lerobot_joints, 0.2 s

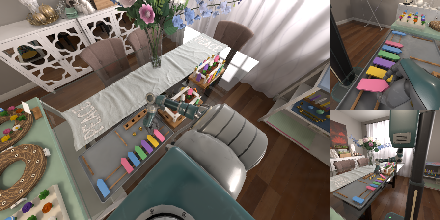R joints 7 35 -21 87 80 -97 -64, 312 -179 54, -50 0 -87, 0 100 0, 18, tips 14 24 125, 15 71 125, 6 43 73, -9 40 65, -21 39 58. Torso joints 810. Base. Head -46 60. Camera 98 -52 755, 34 -36 -87, -72 -69 0
{"j1.pos": 7.4, "j2.pos": 35.3, "j3.pos": -21.5, "j4.pos": 87.1, "j5.pos": 79.7, "j6.pos": -97.3, "j7.pos": -64.0, "grip.pos": 19, "thumb_x.pos": 14.2, "thumb_y.pos": 23.6, "thumb_z.pos": 124.6, "index_x.pos": 15.1, "index_y.pos": 70.6, "index_z.pos": 125.4, "middle_x.pos": 6.3, "middle_y.pos": 43.4, "middle_z.pos": 72.7, "ring_x.pos": -9.5, "ring_y.pos": 39.9, "ring_z.pos": 64.6, "little_x.pos": -21.3, "little_y.pos": 39.1, "little_z.pos": 58.0, "t1.pos": 810.4, "forward.pos": 0.0, "left.pos": 0.0, "turn_left.pos": 0.0, "pan.pos": -46.0, "tilt.pos": 60.2}

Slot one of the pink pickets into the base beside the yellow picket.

{"j1.pos": 7.2, "j2.pos": 35.9, "j3.pos": -21.2, "j4.pos": 88.7, "j5.pos": 81.1, "j6.pos": -99.0, "j7.pos": -61.7, "grip.pos": 16, "thumb_x.pos": 14.1, "thumb_y.pos": 25.1, "thumb_z.pos": 124.4, "index_x.pos": 15.2, "index_y.pos": 68.3, "index_z.pos": 124.9, "middle_x.pos": 6.2, "middle_y.pos": 43.4, "middle_z.pos": 73.2, "ring_x.pos": -9.5, "ring_y.pos": 39.9, "ring_z.pos": 65.1, "little_x.pos": -21.0, "little_y.pos": 39.1, "little_z.pos": 58.6, "t1.pos": 810.4, "forward.pos": 0.0, "left.pos": 0.0, "turn_left.pos": 0.0, "pan.pos": -46.0, "tilt.pos": 60.2}
